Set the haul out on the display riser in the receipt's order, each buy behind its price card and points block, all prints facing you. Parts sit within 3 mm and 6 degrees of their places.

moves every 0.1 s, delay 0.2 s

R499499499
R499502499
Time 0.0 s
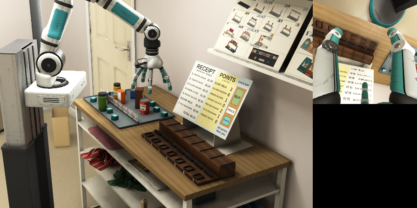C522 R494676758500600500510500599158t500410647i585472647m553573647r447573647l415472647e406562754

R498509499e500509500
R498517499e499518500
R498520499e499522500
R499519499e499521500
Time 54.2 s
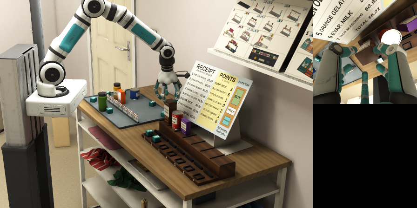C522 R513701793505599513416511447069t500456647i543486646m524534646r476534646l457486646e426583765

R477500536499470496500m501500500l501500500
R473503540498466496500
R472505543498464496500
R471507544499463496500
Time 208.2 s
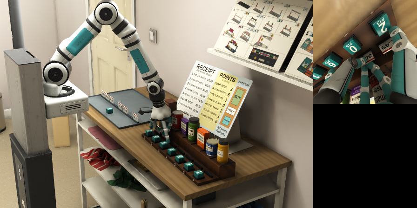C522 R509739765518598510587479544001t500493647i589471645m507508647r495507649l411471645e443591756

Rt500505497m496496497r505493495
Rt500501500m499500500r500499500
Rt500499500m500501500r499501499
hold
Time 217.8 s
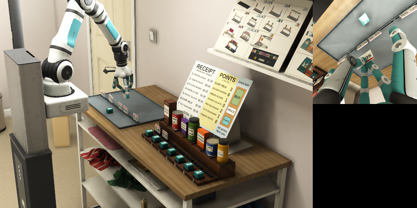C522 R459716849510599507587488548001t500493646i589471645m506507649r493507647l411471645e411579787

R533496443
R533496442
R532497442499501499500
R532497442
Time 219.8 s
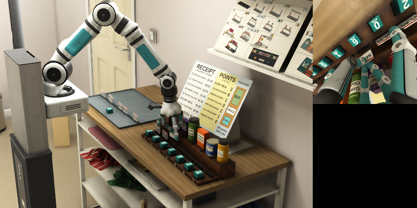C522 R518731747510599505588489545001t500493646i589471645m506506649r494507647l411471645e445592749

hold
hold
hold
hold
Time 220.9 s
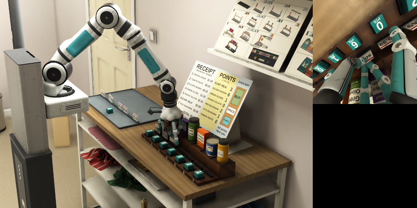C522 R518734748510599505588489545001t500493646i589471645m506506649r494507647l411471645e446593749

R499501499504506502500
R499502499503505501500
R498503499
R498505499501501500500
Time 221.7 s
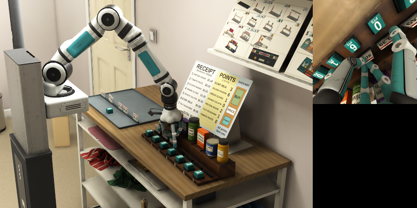C522 R518737747509599509591489539001t500493646i589471645m506506649r494507647l411471645e448596748

R498503500501495489500
R498500499500496491500
Rt501507496m492491494r506493495
hold
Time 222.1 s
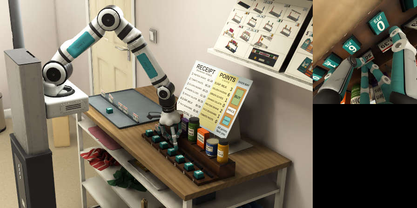C522 R518739747518598510588479543001t500493646i589471645m506506649r494507647l411471645e447595747

hold
Rt501505497m495493496r504494496
Rt500502499m498498499r502498499
R499500500t500499500m500500499r500501500
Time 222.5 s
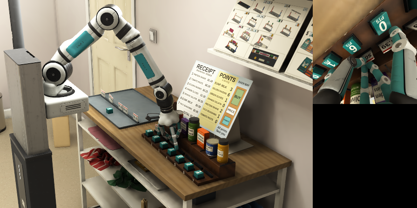C522 R518739747519598510587478544001t500493646i589471645m506507649r494507647l411471645e447594747

Rm501501499
Rt500499500r500501499
Rt500499500m501501499r500501499
Rt500497500m502502500r498502500
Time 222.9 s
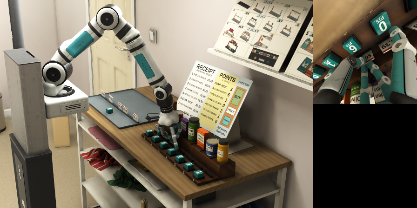C522 R518739747519598510587478544004t500491646i589471645m507508649r493509648l411471645e447595747

Rt500494500i508497496m503505499r498503500l492497496
Ri513496492m502504499r499502500l485495491
Rt500497500i516495490m501502499l482494489
R499497500i513496491m500501499l486495490
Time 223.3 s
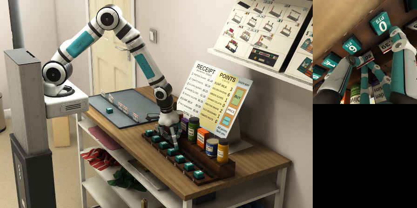C522 R518739748519598510587478544011t500487646i592470644m509511648r491511647l408470644e447595747

R499491500i510497493l490497492
R498482501i508497494l495498495
R495473505i506498495
R492468510l495498495
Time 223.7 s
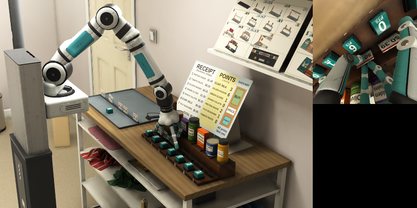C522 R518736748519598510587478544013t500485647i608465633m509512646r491511647l393465634e445592748

R489467518500499501500
R484469527i502499498
R478475537499499502500l497500498
R473482545
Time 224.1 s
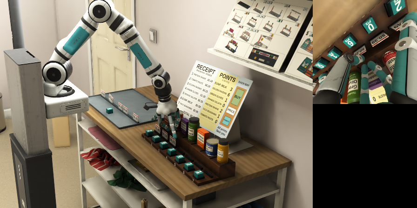C522 R514723754519598510587479544013t500485647i611464631m509512646r491511647l392464633e434584752

R470490550499499502500i501500499l496499496
R468496552499499502500
R468502553500499502500
R468507553500499502500
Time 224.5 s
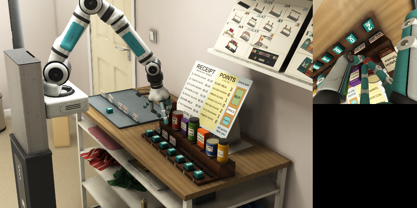C522 R502717774516598508587482546013t500485646i613463629m509512646r491511647l389464631e424578761

R468511553500499502500
R468513552500499502500
R470515549500499502500
R472516546500499502500
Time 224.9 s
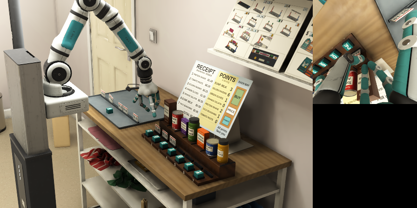C522 R488720798514599507587485547013t500485646i613464629m509512646r491511647l387463629e421578771

R476516540500499502500
R479515534
R483514528501499501500
R486513521500499501500
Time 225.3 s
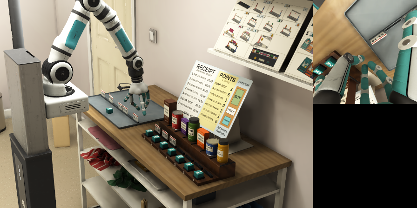C522 R476727817511599505587488548013t500485646i613464629m509512646r491511647l387463629e422582781

R490511514
R494508509
R497504504501500501500
hold
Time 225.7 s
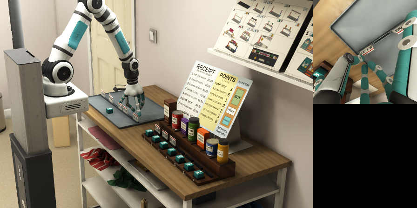C522 R471733826510599505586489549013t500485646i613464629m509512646r491511647l387463629e423585788

hold
hold
hold
R500499498
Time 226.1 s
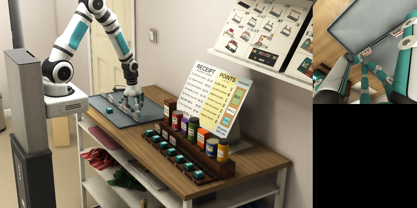C522 R470734827510599505586489549013t500485646i613464629m509512646r491511647l387463629e424585788

hold
R500499498
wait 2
R500504499t500498500m501501500r499502499
R500509499
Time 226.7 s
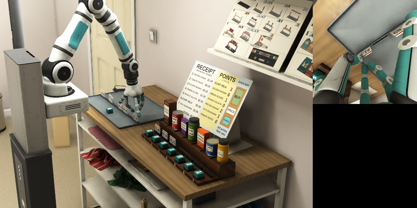C522 R470734827510599505586489549013t500485646i613464629m509512646r491511647l387463629e424585788

R499512499r499502500
R499513499
R500511499
R500508498
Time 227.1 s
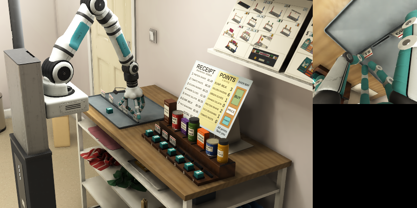C522 R470738827509599505586489549017t500483647i613464629m510513646r490513646l387463629e427588790

hold
hold
R499499499
hold
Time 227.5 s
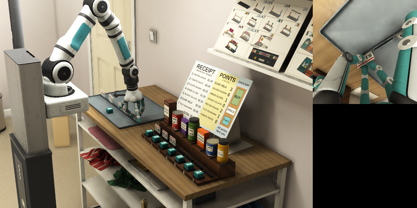C522 R470741827510599505586489549017t500483647i613464629m510513646r490514647l387463629e428589791

Rt500502500m499499500r501498500
Rt500505500m497496500r503496500
Rr503496500
Rt500505500m497496500r504495500
Rt500505500m497496500r504495500
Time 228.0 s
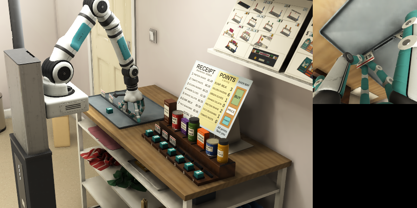C522 R470741827510599505586489549012t500486647i613464629m509511647r491512647l387463629e428589791

Rt500505500m497496500r504495499
Rt500505500m496495500r505494501
Rt500500499m495495502r504495501
Rt500504497i499500501m496497497r504496496l501500501
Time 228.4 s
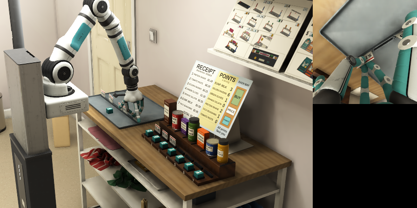C522 R470741827510599505586489549004t500491647i613464629m507508648r494508648l387463629e428589791

Rt500507495i496501504m494494493r506493492l504501504
Rt500510494i494502505m493493491r507492491l506502505
Rt500509495i494502506l506502505
Rt500507496i494502505l506502505
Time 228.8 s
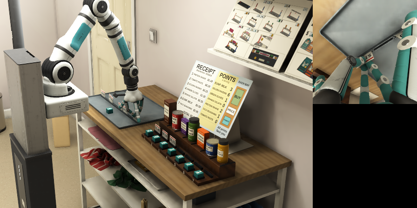C522 R470741827510599505586489549002t500492646i611464631m506507648r494507648l389464630e428589791

R500497499i494502505l506502505
R500494498i494502505l506502505
R500489497i494502504l506502504
R502483495l506502504
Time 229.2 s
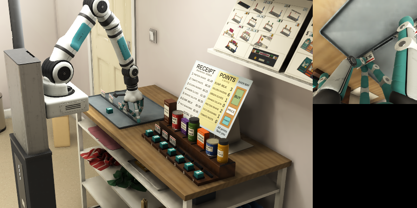C522 R470741827510599505586489549001t500493646i604466637m506507648r494507648l396466637e427589791

R507480487l506502504
R512480477i496501502l506502504
R518481467500501500500i495502503
R523481459
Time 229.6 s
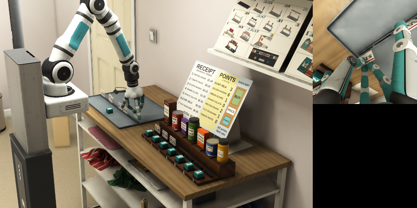C522 R473734823510599506586489549001t500493646i599468640m506507648r494507648l403468641e424584784

R527481451i495502503m493493494l501500500
R529482446
R531483444
R532483444499501499500l502501501
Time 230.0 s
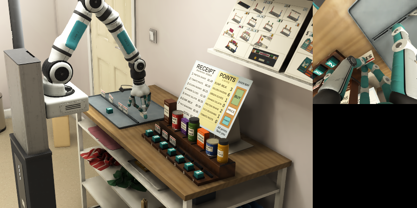C522 R484726804510599506587489548001t500493646i593470644m506507648r494507648l407470644e425580772

R531484444
R531486444499501500500
R532487444
R532488443500501500500
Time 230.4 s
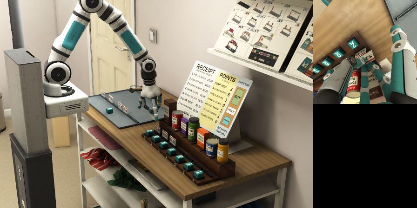C522 R498719780510599506587488548001t500493646i592470644m506507647r494507648l408470644e427579761

R532490443t500506497i499500500l502501500
R531492444499501499500
R529496448
R527500452499501500500i498500501l501500500
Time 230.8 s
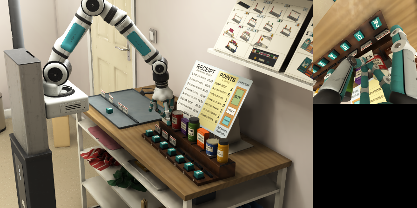C522 R512714755510599506588488547001t500493646i591471645m506507647r494507648l410471645e433583752

R522506460499501500500
R517513468
R512521477
R508527485
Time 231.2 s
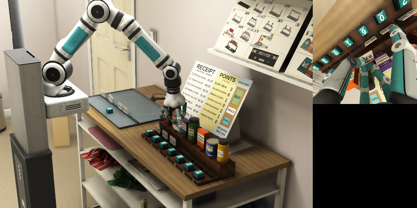C522 R524716736509599506588489546001t500493646i589471645m506507647r494507648l411471645e441589744

R504529492
R500528497
R499522499
R499515500
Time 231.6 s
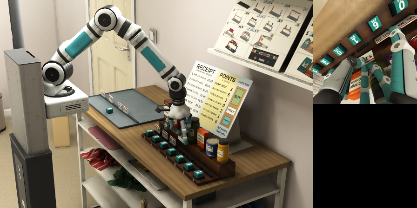C522 R527728730510599505588489546001t500493646i589471646m506507647r494507648l411471645e448597741

R499507500
hold
hold
hold
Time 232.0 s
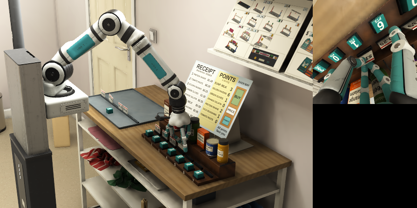C522 R527734730510599505588489546001t500493646i589471646m506507647r494507648l411471645e450599741

hold
R498499501
R498499502
hold
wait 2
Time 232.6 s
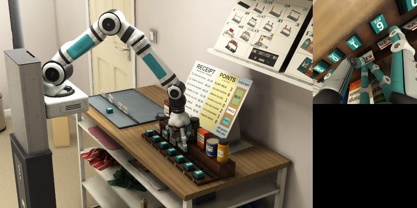C522 R527734730510599505588489546001t500493646i589471646m506507647r494507648l411471645e450599741

R498500500499500499500
R497501500
R497502500499500499500
R498504500
R498505500
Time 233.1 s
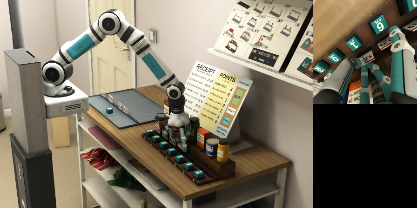C522 R527735730511599504588488546001t500493646i589471646m506507647r494507648l411471645e450599741

R499505500
R499505500
R499505500
R499505500504501496500
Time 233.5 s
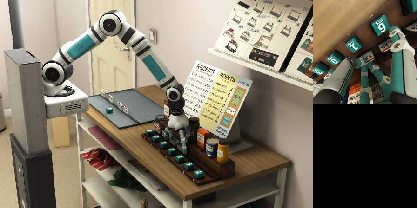C522 R527737730511599504588488546001t500493646i589471646m506507647r494507648l411471645e451600741

R499504500507501492500
R498501499505501493500
hold
hold
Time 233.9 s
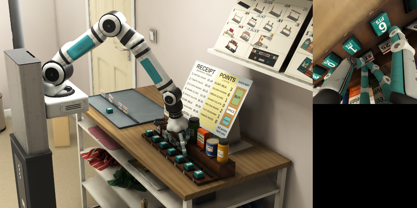C522 R527739730519598510587479544001t500493646i589471646m506507647r494507648l411471645e451600739

hold
Rt500504498m495495496r506494496
Rt500501499m498498498r502498498
Rt500499500m500501500r499500500
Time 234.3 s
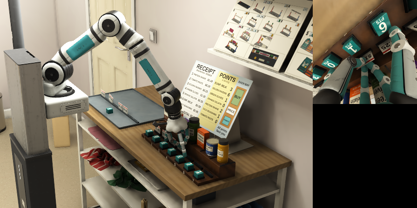C522 R527739730519598510587478543001t500493646i589471646m506507647r494507648l411471645e451600739

hold
Rt500499500m501500500r499500500
Rt500499500m501501500r500501500
Rt500497500i503499499m501502499r498503499l497499499
Rt500494500i510497495m502503499r497505498l494498497
Ri516495490m501503499r498504498l486496492
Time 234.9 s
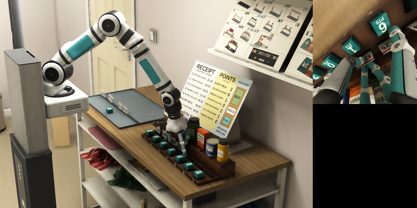C522 R527739730519598510587478543006t500490646i589471645m508509648r492509648l411471644e451600739

Rt500497501i515495490r499502500l484495490
R499498500i512496491m500501500
R499490500i509497493r501499500l491497494
R499481500l493498495
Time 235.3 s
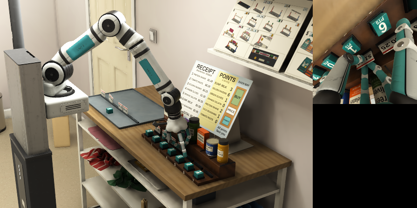C522 R527739730519598510587478543014t500485647i606465635m509512647r490513647l395466636e451600739

R498471501i504499496l494498495
R497464504
R494462509
R490465515499499501500
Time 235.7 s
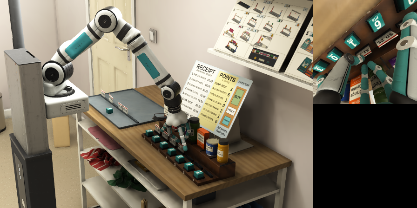C522 R526728731520598510587478543013t500486647i611464631m509512647r491512647l388464630e445593740

R485471525i501500499
R480478534
R474486543
R470491551500499501500
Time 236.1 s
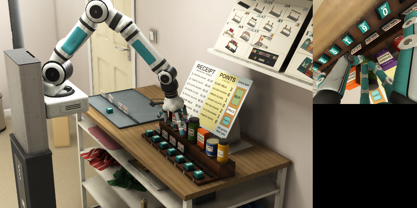C522 R520715741519598509587479544013t500486647i612464629m509512647r491512647l388464630e434584747

R468496555500499502500
R467500556
R467504556500499501500
R468505556500499501500
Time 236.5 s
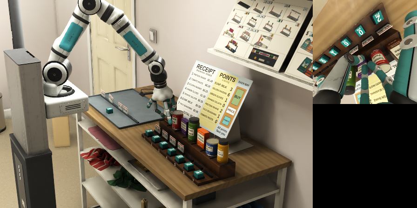C522 R507713765517598509587481545013t500486647i613464629m509512647r491512647l388464630e425578756

R468506555500499502500
R467507555
R468508555500499501500
R468509555500499501500
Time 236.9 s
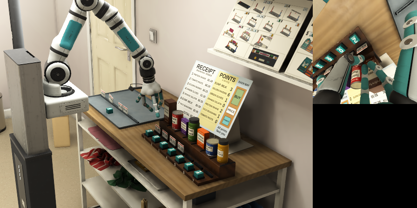C522 R492716790516598508587483546013t500486647i613464629m509512647r491512647l388464630e420577765

R468509555500499502500
R468509555
R468510555
R468511555501499502500
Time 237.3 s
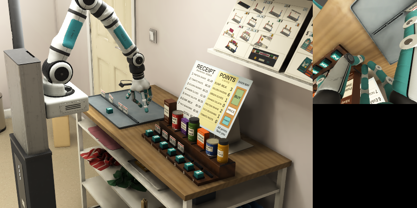C522 R478720814514599506587485547013t500486647i613464629m509512647r491512647l388464630e417578776

R468511555
R469511555500499501500
R470511553500499501500
R471511550501499502500
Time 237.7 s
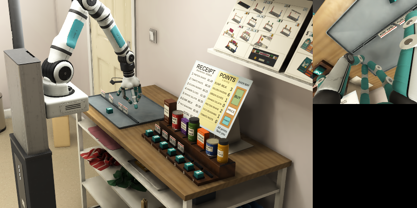C522 R464726839513599506586486548013t500486647i613464629m509512647r491512647l388464630e415582789

R474509544
R478508539
R482508532500499501500
R485507525
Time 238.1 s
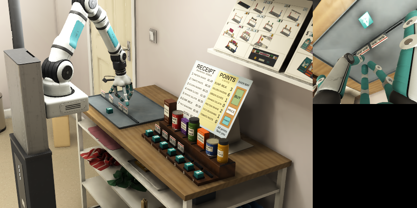C522 R452730859511599506586487549013t500486647i613464629m509512647r491512647l388464630e413588801

R490506517
R493506510
R496504504
hold
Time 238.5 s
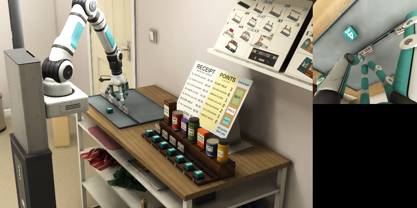C522 R447734868510599505586488550013t500486647i613464629m509512647r491512647l388464630e412592807

hold
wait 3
R501498498
hold
R500499498
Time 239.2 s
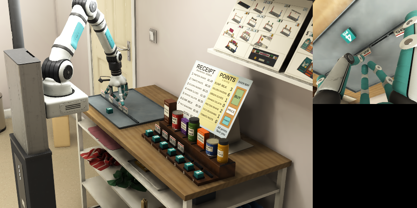C522 R446734869510599506586488550013t500486647i613464629m509512647r491512647l388464630e412592807

R500499498
hold
R500500498t500499500m500501500r499501500
R500503498500501501500t500498500m501501500r499502500
R500507497
